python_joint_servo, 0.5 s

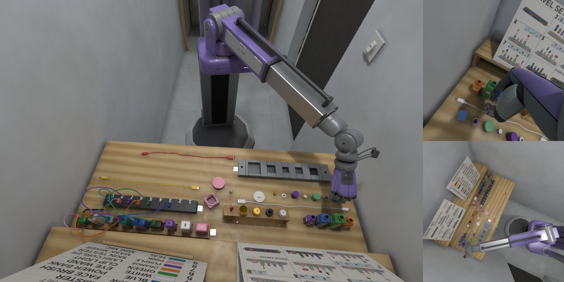R joints -26 85 249 -20 -52 54, 820 353 134, 4 21 -98, 96 -26 -2, 7, tips 15 28 122, 15 65 123, 7 36 87, -8 31 79, -18 32 70. Torso joints 692. Base. Camera 1028 -141 891, -55 4 -83, 9 100 -2
arm.servo_j([-0.462, 1.485, 0.249, -0.341, -0.901, 0.938])
arm.gripper.move(0.007)
arm.move_thumb(0.015, 0.028, 0.122)
arm.move_index(0.015, 0.065, 0.123)
arm.move_middle(0.007, 0.036, 0.087)
arm.move_ring(-0.008, 0.031, 0.079)
arm.move_little(-0.018, 0.032, 0.070)
torso.move(0.692)
base.move(0.000, 0.000, 0.000)

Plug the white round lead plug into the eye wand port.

arm.servo_j([-0.513, 1.394, 0.296, -0.372, -0.794, 1.056])
arm.gripper.move(0.004)
arm.move_thumb(0.015, 0.030, 0.122)
arm.move_index(0.015, 0.064, 0.123)
arm.move_middle(0.006, 0.036, 0.087)
arm.move_ring(-0.008, 0.031, 0.078)
arm.move_little(-0.018, 0.032, 0.071)
